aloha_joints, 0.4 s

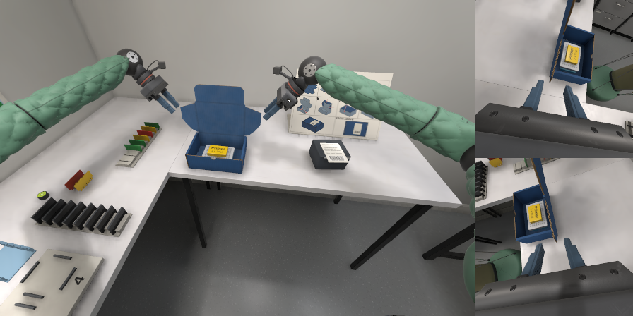R joints 70 55 -64 105 101 -68 -29, 799 -211 994, 14 61 -78, 96 -28 -4, 40. L joints 79 38 -72 78 115 -84 -65, 897 152 993, -19 -59 -78, -97 25 4, 40. Torso joints 620. Base. Head -7 42. Camera 147 -12 1385, 73 -9 -68, -13 -99 0
[1.380, 0.668, -1.262, 1.364, 2.003, -1.474, -1.136, 0.37, 1.222, 0.959, -1.120, 1.829, 1.756, -1.189, -0.502, 0.37, 0.620, 0.000, 0.000, 0.000, -0.128, 0.740]

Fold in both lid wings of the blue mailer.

[1.338, 0.632, -1.270, 1.374, 1.971, -1.434, -1.123, 0.22, 1.187, 0.908, -1.140, 1.805, 1.714, -1.158, -0.501, 0.22, 0.621, 0.000, 0.000, 0.000, -0.127, 0.739]
